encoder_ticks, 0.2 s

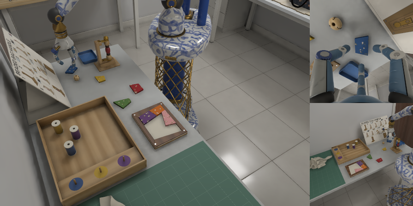R joints 83 61 36 76 -39 55 82, 327 -496 61, 0 1 -100, -51 -86 -1, 63, tips 0 -39 147, 35 20 147, -34 20 147. Torso joints 579. Base. Camera 1263 219 808, -69 -18 -70, -25 97 0
2990,2747,2461,2913,1605,2678,2979,63,0,-39,147,35,20,147,-34,20,147,579,0,0,2048

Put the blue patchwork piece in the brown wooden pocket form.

2983,2770,2446,2909,1599,2655,2981,63,0,-39,147,35,20,147,-35,20,147,579,0,0,2048
